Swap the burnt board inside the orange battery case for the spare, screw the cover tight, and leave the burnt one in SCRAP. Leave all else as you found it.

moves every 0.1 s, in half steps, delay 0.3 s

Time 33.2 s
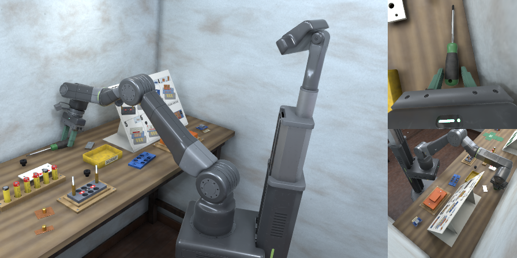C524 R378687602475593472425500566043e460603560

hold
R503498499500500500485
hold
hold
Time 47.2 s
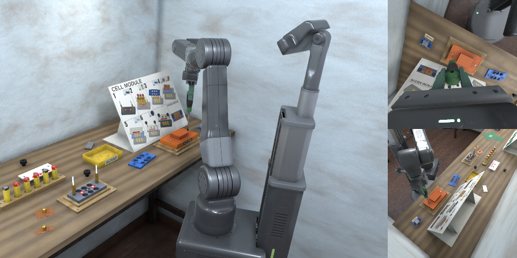C524 R509638643500600500503500400031e523564553

R499504497503392499500
R499504497503392499500
R500504500500392500500
R500504500500400500500
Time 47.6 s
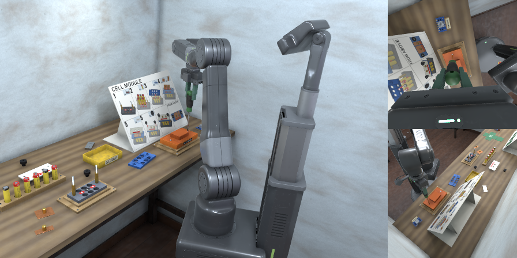C524 R509638643500600500575500434031e523564553

R501504498503438499500
R499504497503478499500
hold
hold
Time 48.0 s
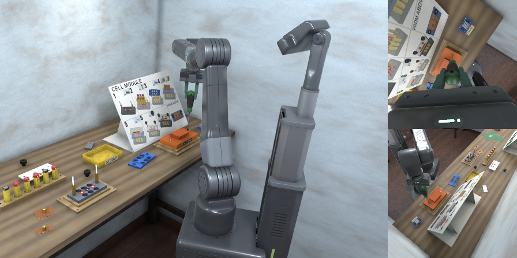C524 R509638643500600500600500502031e523564553

R501494498
R501486498500508500500
R501486498500548500500
R499494497500590500500
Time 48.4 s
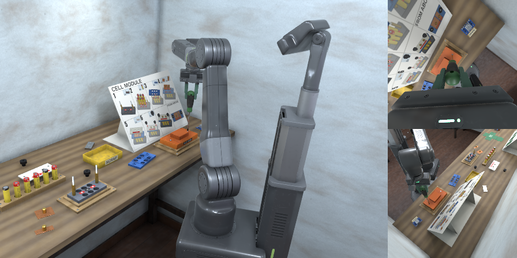C524 R509638643500600500600500507031e523564553

R499498497500606500500
R499498497500610500500
R501498498500610500500
R501498498500610500500
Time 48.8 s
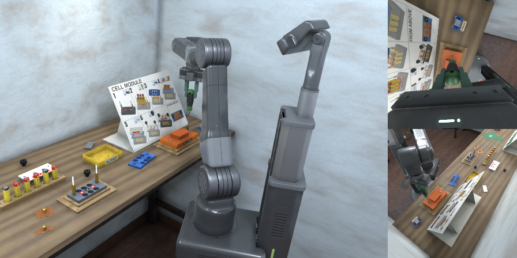C524 R509636643500600500592500461031e523564553

R501498498500612500500
R501498498500612500500
R501500498500612500500
R499500497500612500500
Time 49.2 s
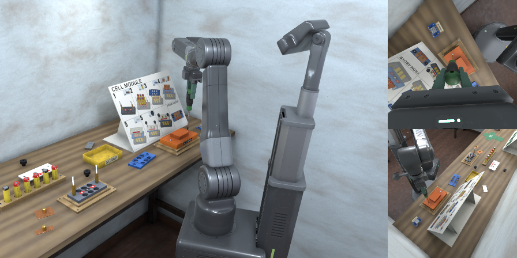C524 R509636643500600500532500405031e523564552

R499498497500610500500
R501498498500610500500
R501498498499612502500
R501498498499612502500
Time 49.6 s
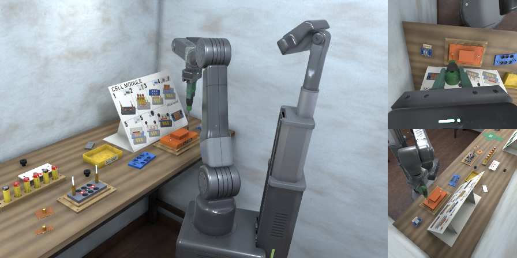C524 R509636643500600500449500414031e523564552

R501498498500612500500
R501498498500612500500
R501498498500610500500
R501498498500610500500
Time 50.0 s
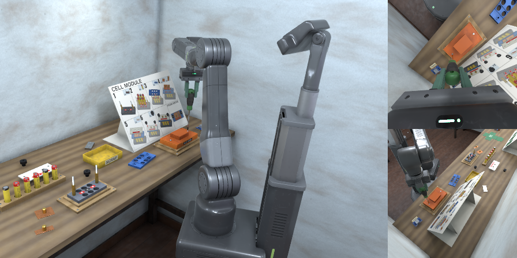C524 R509636643500600500404500472031e523564553

R499500497500612500500
R499500497500612500500
R501498498502610501500
R501498498502604501500
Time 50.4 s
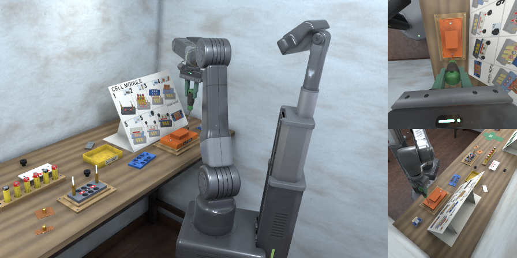C524 R509636644500600500422500563031e523564553

R502506496500564500500
R499514497500514500500
R499510497500456500500
R501504498500410500500
